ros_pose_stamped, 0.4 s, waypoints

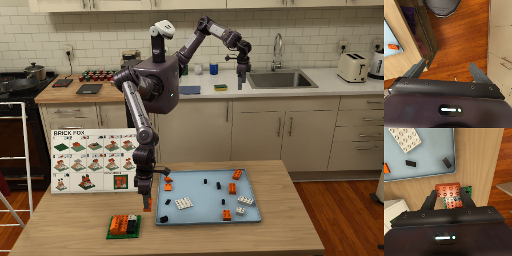R 278 -705 111, 0 0 -100, 31 -95 0, 56. L 498 117 355, 0 0 -100, 0 100 0, 110. Base. Camera 813 -1708 993, -29 85 -44, 95 31 -2
right_pose: {position: {x: 0.2784, y: -0.7048, z: 0.1113}, orientation: {x: 0.988, y: 0.156, z: 0.000, w: 0.000}}
right_gripper: {position: 0.0565}
left_pose: {position: {x: 0.4981, y: 0.1175, z: 0.3545}, orientation: {x: 0.000, y: -1.000, z: -0.001, w: 0.001}}
left_gripper: {position: 0.1100}
base: {forward: 0.0000, left: 0.0000, turn_left: 0.000}

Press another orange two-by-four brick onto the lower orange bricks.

right_pose: {position: {x: 0.2178, y: -0.7659, z: 0.1070}, orientation: {x: 0.985, y: 0.175, z: -0.002, w: 0.004}}
right_gripper: {position: 0.0466}
left_pose: {position: {x: 0.4983, y: 0.1174, z: 0.3545}, orientation: {x: 0.000, y: -1.000, z: -0.001, w: 0.001}}
